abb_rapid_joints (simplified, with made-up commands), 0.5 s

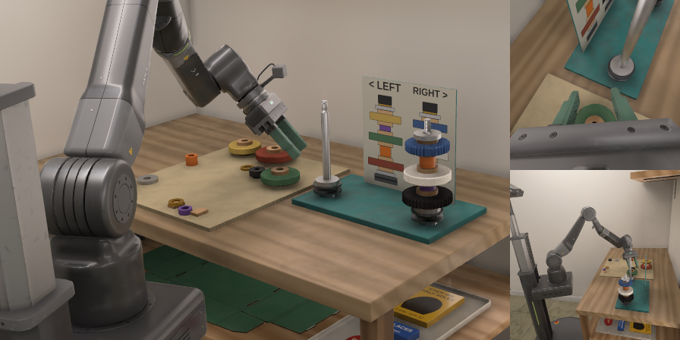R joints -7 51 80 -48 60 -60, 654 -114 90, 7 -64 -77, -99 -11 0, 49. Torso joints 471. Base. Camera -926 -705 617, 87 38 -32, 38 -92 -6
MoveAbsJ [-7.2,51.2,79.7,-47.8,60.1,-60.4], v10, fine, tool0;
g_MoveTo 48.9;
Set_torso [470.8];
Set_base [0.0,0.0,0.0];

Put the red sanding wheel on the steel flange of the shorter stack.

MoveAbsJ [-12.6,59.2,61.7,-45.3,63.9,-71.4], v300, fine, tool0;
Set_base [0.0,-0.1,0.0];
